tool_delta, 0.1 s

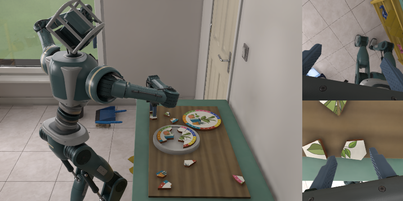R 24 977 1711, 0 100 0, 25 0 -97, 61. L -377 634 1952, 1 100 0, 71 -1 -71, 110. Base. Camera 1033, 1 47 89, 100 -1 0

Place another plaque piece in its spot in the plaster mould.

R501501515500500500497 L500500500 B500500500
